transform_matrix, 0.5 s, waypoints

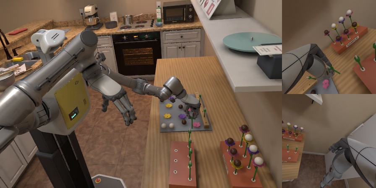R 464 -199 1348, 0 0 -100, 95 -32 0, 104, tips 9 -10 133, 25 112 135, 7 113 135, -11 113 131. L 674 266 989, 1 0 -100, -100 -9 -1, 4, tips 16 -35 134, 17 -61 135, 7 -48 68, -11 -46 60. Base. Camera 754 -713 1776, -31 79 -53, 95 30 -11
right matrix: 0.322 0.947 0.002 0.464 0.947 -0.322 -0.002 -0.199 -0.001 0.002 -1.000 1.348; gripper: 0.104; thumb: 0.009 -0.010 0.133; index: 0.025 0.112 0.135; middle: 0.007 0.113 0.135; ring: -0.011 0.113 0.131
left matrix: 0.086 -0.996 0.007 0.674 -0.996 -0.086 0.004 0.266 -0.003 -0.007 -1.000 0.989; gripper: 0.004; thumb: 0.016 -0.035 0.134; index: 0.017 -0.061 0.135; middle: 0.007 -0.048 0.068; ring: -0.011 -0.046 0.060
base: 0.000 0.000 0.000

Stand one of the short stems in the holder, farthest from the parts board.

right matrix: 0.322 0.947 0.003 0.464 0.947 -0.322 -0.003 -0.199 -0.002 0.003 -1.000 1.348
left matrix: -0.113 -0.994 0.000 0.595 -0.994 0.113 0.002 0.082 -0.002 0.000 -1.000 1.015; gripper: 0.000; thumb: 0.017 -0.051 0.129; index: 0.020 -0.046 0.129; ring: -0.011 -0.046 0.061
